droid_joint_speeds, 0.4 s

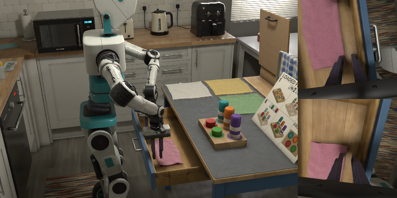R joints 71 85 -116 125 -122 55 -41, 256 -374 763, 0 0 -100, -100 -2 0, 24. L joints 69 -13 -112 87 69 -61 18, 253 -177 763, -4 -21 -98, -100 -1 5, 24. Torso joints 399. Base. Camera 3 -1851 1776, 13 90 -42, 99 -16 -3

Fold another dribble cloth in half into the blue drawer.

[0.01, 0.01, 0.01, 0.01, 0.02, 0.02, -0.01, 0.81, 0.01, 0.01, 0.02, 0.01, 0.02, -0.01, -0.02, 0.81, 0.000, 0.000, 0.000, 0.000]
